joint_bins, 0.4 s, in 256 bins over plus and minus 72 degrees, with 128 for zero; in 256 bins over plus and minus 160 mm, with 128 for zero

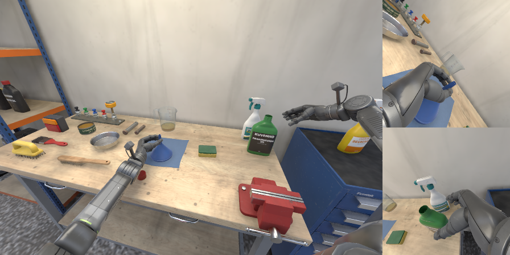R joints 102 100 -81 53 120 -62 15, 357 -761 1123, 59 51 -62, 64 -77 -3, 94, tips 15 -8 124, 21 102 125, 4 101 126, -13 102 122, -27 99 105. L joints 63 -14 -57 34 18 3 113, 674 -238 1003, 18 -98 -4, -98 -18 0, 11, tips 16 -33 124, 24 -59 126, 6 -60 124, -10 -42 56, -22 -41 51. Torso joints 295. Camera 88 -54 1411, 73 -47 -49, -53 -85 2

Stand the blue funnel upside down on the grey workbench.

128 127 126 123 131 128 122 250 128 128 128 128 128 128 128 128 128 128 128 128 128 128 128 128 128 128 127 128 128 128 0 128 128 128 128 128 128 128 128 128 128 128 128 128 128 128 128
